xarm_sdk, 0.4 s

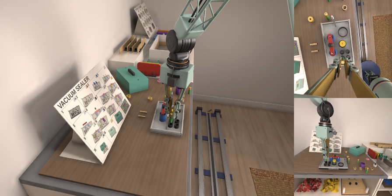R 425 -521 113, 0 1 -100, -97 24 0, 13. Base. Camera 387 225 674, 17 -82 -55, -97 -22 2
arm.set_servo_cartesian([424.6, -521.4, 112.5, 179.9, 0.5, -104.0])
arm.set_gripper_position(63)
base.move(0.0, 0.0, 0.0)

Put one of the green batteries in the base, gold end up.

arm.set_servo_cartesian([424.5, -521.4, 107.9, 180.0, 0.3, -104.0])
arm.set_gripper_position(48)
base.move(0.1, 0.1, 0.0)
